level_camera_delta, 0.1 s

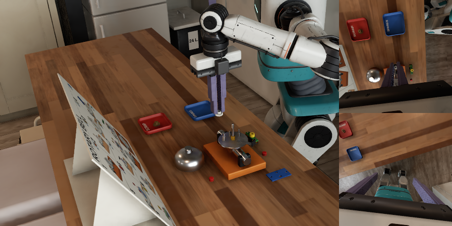R 112 451 1505, 0 100 0, 7 0 100, 128. L 81 599 1048, 0 100 1, 93 0 36, 11. Base. Camera 1616, -5 50 87, 100 9 0

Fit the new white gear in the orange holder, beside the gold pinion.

R500500500 L511489453499500500489 B500500500
